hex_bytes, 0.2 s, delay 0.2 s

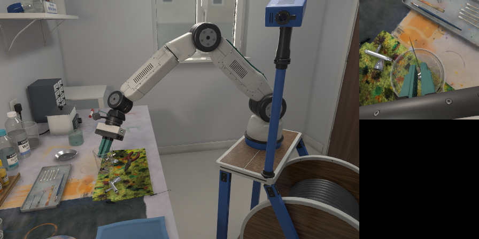R -311 494 917, -28 80 -53, -88 0 48, 8. Camera 572, 0 36 93, 100 1 0

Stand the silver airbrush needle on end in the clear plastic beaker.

84E800716800800800EB0
